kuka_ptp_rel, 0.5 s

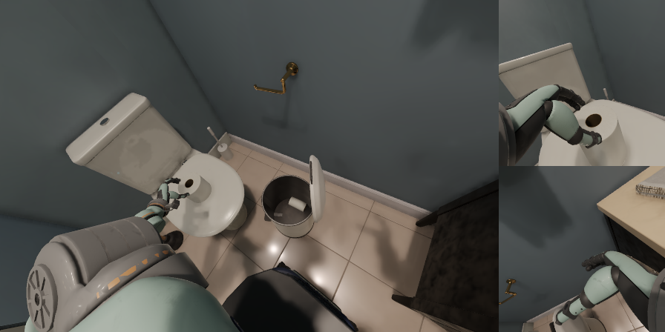R joints 64 74 -23 141 -145 74 -57, 533 -97 858, 21 92 -34, 83 -35 -44, 81, tips 13 -10 103, 18 89 104, 3 90 105. L joints -38 4 41 133 21 -34 76, 217 555 612, 51 16 -84, -22 -93 -31, 55, tips 13 -5 105, 18 -74 105, 4 -73 105. Torso joints 45. Camera 277 58 1099, 25 53 -81, 61 -74 -29

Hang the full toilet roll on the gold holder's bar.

L: PTP_REL {A1 1.97, A2 -0.62, A3 -0.19, A4 -1.58, A5 -1.41, A6 0.15, A7 -0.49}
L: GRIP(55.2)
